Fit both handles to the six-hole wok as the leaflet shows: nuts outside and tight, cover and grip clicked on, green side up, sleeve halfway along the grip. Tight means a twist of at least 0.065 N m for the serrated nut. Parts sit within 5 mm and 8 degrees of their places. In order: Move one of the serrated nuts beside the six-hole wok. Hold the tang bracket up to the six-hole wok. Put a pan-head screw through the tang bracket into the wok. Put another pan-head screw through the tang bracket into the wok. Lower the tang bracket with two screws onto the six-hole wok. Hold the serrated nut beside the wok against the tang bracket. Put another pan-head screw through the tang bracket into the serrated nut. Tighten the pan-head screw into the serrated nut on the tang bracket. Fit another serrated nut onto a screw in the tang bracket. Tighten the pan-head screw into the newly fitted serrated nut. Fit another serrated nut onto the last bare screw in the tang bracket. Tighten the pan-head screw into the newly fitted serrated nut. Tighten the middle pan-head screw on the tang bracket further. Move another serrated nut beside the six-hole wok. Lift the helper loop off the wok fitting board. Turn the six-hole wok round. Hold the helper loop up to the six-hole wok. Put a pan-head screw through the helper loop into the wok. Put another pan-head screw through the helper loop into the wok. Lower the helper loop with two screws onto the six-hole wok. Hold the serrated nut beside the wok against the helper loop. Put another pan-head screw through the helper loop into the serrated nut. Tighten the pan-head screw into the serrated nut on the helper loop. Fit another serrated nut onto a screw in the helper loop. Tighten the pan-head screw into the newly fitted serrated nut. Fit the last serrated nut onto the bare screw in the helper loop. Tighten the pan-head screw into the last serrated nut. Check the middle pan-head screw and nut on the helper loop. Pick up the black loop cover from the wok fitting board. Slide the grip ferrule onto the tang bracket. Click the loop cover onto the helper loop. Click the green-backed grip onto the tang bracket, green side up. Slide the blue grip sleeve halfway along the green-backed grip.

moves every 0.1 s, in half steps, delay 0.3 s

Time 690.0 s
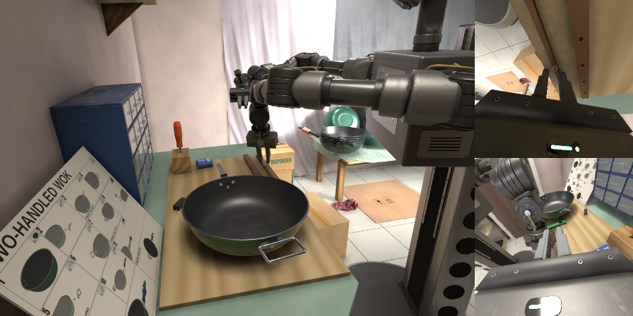C521 R501557537497527404400500503012e576526608 L520610521509596527405500533020e529528444

hold
hold
L502500499500500500480
hold
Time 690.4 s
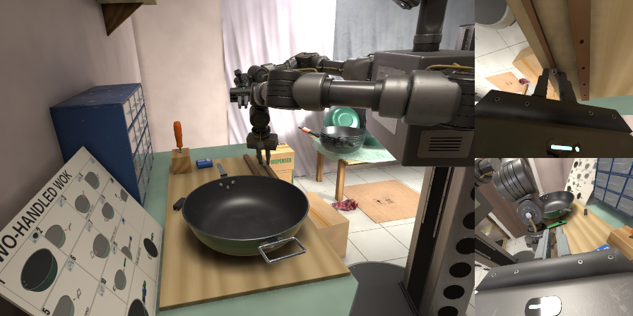C521 R501557537497527404400500503012e576526608 L520611521509596527405500533020e529529444

hold
hold
L500482500
L500454500
L499426498
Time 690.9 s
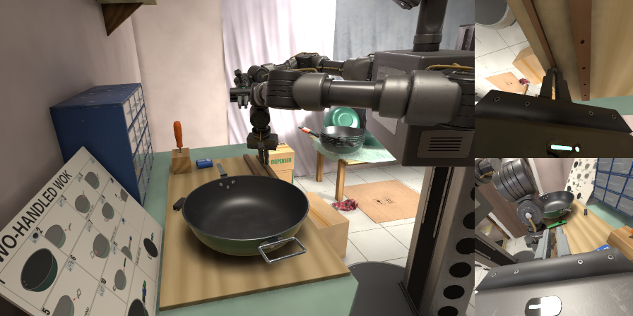C521 R501557537497527404400500503012e576526608 L520611521509596527405500533007e529529444

L501410497e505436496
L500414500e508436498
L501432502
L500460500
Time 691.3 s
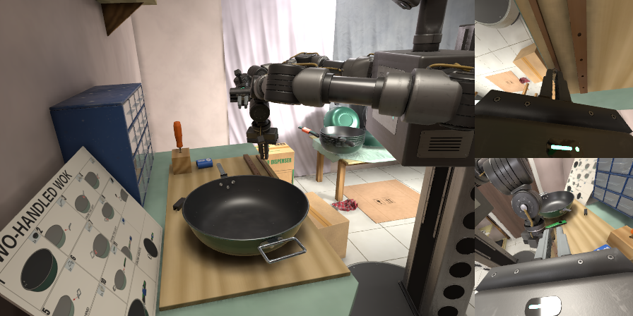C521 R501557537497527404400500503012e576526608 L520603521509596527405499532007e529524443

L500482500
hold
hold
hold
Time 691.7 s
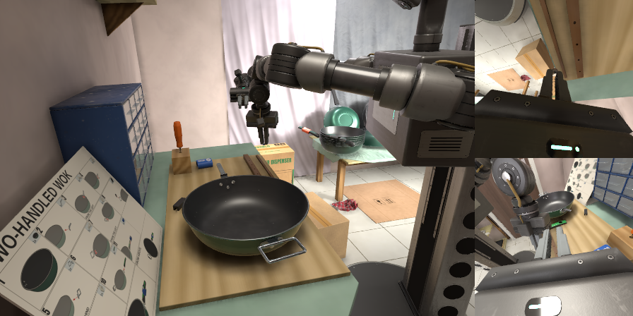C521 R501557537497527404400500503012e576526608 L520589521509596527405500533007e530513443

B500500504
B500500517
B500500535
R497500493 L497498495 B500500552
B500500561
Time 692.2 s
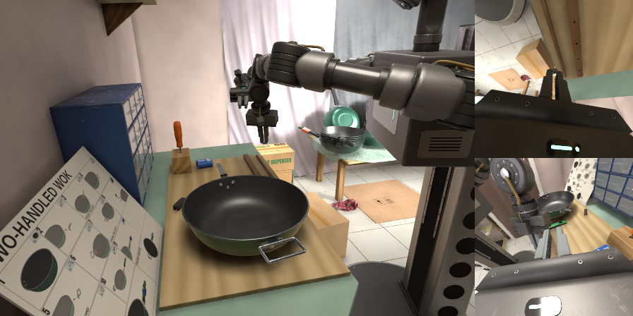C521 R501557536497527404400500503012e575526607 L520589521509596527405500532007e530513443

L499498494 B500500565
R502498499 B500500564
B500500556
B500500542
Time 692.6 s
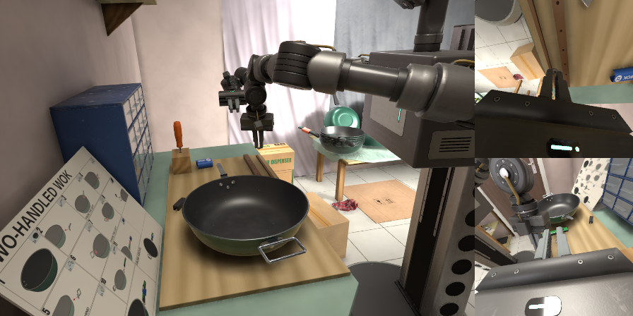C521 R492557516510527404401500490012e556526597 L513589504505596528402500519007e534513428

R501500502 L501500502 B500500525
hold
R502500508 L501500506
hold
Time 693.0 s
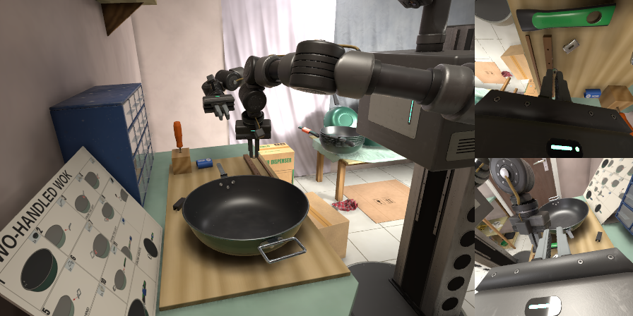C521 R485557491526528407404500473012e535526582 L508589482501596529400500503007e541513411

hold
hold
L512496479505514506500
L524490460510528513500
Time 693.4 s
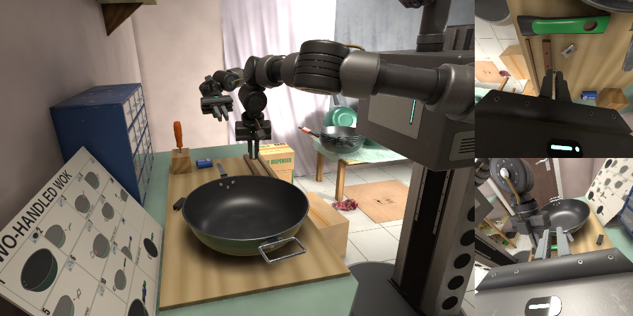C521 R485557490527527408404500472012e534526581 L508589481500596528400500501007e542513410

L530488446515534517500
L529488445515534517500
L530488446515534517500
L529488449513534518500
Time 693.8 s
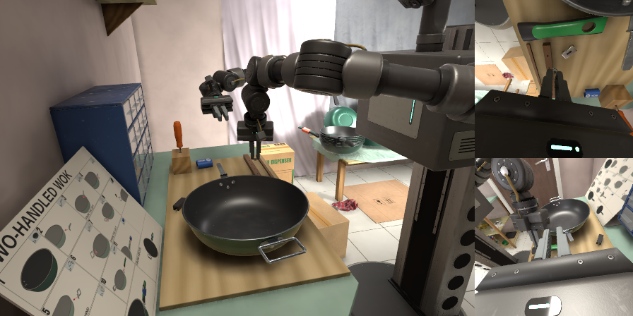C521 R485557490527527408404500472012e534526581 L509588479499595530400497508007e541513402

L530490451514532520500
L529490449512532521500
L530488446512532521500e526502413
L528488447511532524500e530502413
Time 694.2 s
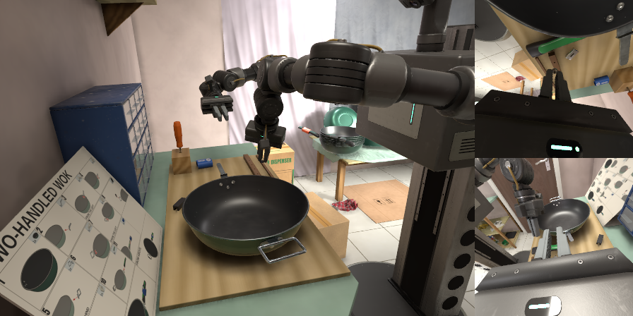C521 R485557490527527408404500472012e534526581 L516586466495591542407480532007e542513381

L529488449511532524500e534506416
L529488449511532524500e537514414
L528488447512530525500e543514416
L529488449512528525500
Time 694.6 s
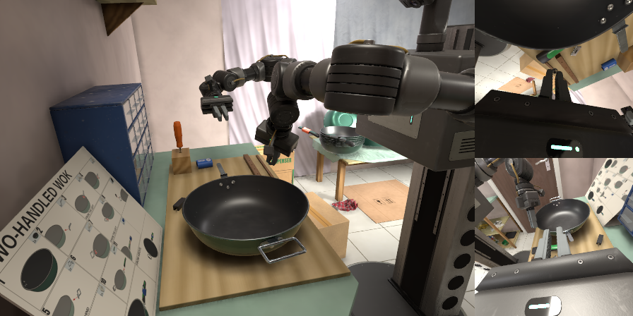C521 R485557490527527408404500472012e534526581 L522583456491586551421463549007e547514362

L529488449510528526500
L529488449509528529500
L528488447509528529500
L529488449509526529500
